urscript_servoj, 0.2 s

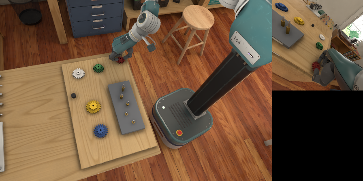R joints 78 73 -101 125 35 -63 80, 472 -254 20, -1 -1 -100, 98 -18 -1, 12, tips 17 28 107, 18 66 108, 6 43 74, -10 40 66, -21 39 59. Torso joints 692. Base. Camera 761 212 771, -33 -35 -88, -87 47 14
servoj([1.3623, 1.2719, -1.7714, 2.1856, 0.6166, -1.0987, 1.3939])
rq_move(224)
set_thumb([0.017, 0.028, 0.107])
set_index([0.018, 0.066, 0.108])
set_middle([0.006, 0.043, 0.074])
set_ring([-0.010, 0.040, 0.066])
set_little([-0.021, 0.039, 0.059])
set_torso([0.692])
set_base([0.000, 0.000, 0.0000])

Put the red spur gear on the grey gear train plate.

servoj([1.3563, 1.2697, -1.7729, 2.1815, 0.6082, -1.0945, 1.3988])
set_thumb([0.017, 0.028, 0.106])
